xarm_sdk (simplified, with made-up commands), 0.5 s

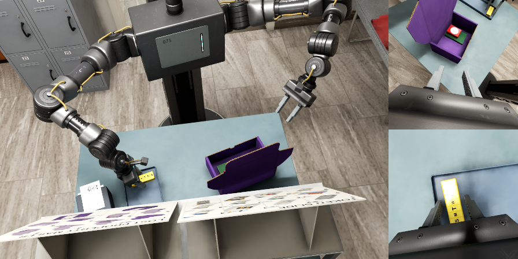R 524 -312 19, -2 28 -96, 100 7 0, 52. L 520 277 181, 23 -60 -77, -93 -37 1, 45. Base. Camera 1204 -175 1279, -55 9 -83, 27 96 -8
right.set_servo_cartesian([524.1, -311.6, 19.4, -179.9, -16.0, 93.9])
right.set_gripper_position(404)
left.set_servo_cartesian([520.1, 277.5, 181.1, 179.4, -40.1, -68.1])
left.set_gripper_position(346)
base.move(0.0, 0.0, 0.0)

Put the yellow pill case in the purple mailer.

right.set_servo_cartesian([524.0, -311.7, 20.0, -179.9, -16.0, 93.6])
right.set_gripper_position(218)
left.set_servo_cartesian([520.1, 277.6, 181.1, 179.4, -40.1, -68.1])
